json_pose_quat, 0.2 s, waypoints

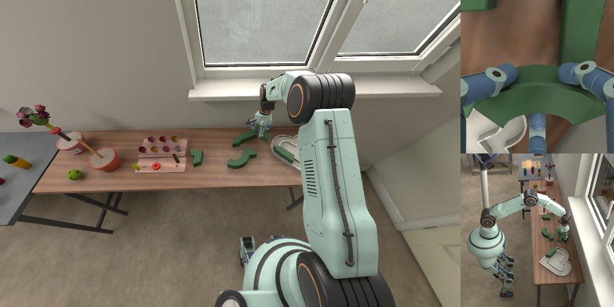R 599 26 99, -1 0 -100, 99 -15 -1, 45, tips 0 -30 147, 26 15 147, -27 16 146. Base. Camera 41 208 763, 53 -1 -85, -3 -100 0
{"arm": {"position": [0.599, 0.026, 0.099], "rotation": [0.005, -0.757, -0.653, 0.003], "gripper": 0.045, "thumb": [0.000, -0.030, 0.147], "index": [0.026, 0.015, 0.147], "middle": [-0.027, 0.016, 0.146]}, "base": [0.000, 0.000, 0.000]}

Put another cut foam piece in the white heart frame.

{"arm": {"position": [0.600, 0.011, 0.100], "rotation": [0.005, -0.806, -0.592, 0.002], "gripper": 0.043, "thumb": [0.000, -0.029, 0.146], "index": [0.026, 0.014, 0.146], "middle": [-0.026, 0.015, 0.146]}}
